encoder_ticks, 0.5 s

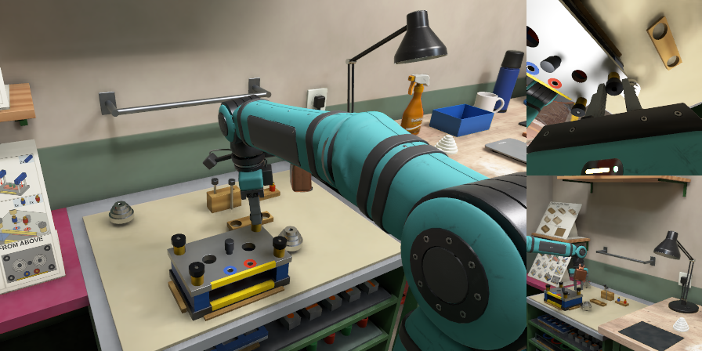R joints 26 -9 111 -8 81 113, 487 -241 123, -10 -10 -99, 67 -74 0, 29. Camera 8 333 601, 56 -69 -45, -77 -64 4
2345,1944,3310,1962,2968,3333,29

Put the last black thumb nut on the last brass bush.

2374,1968,3291,2025,3020,3945,40
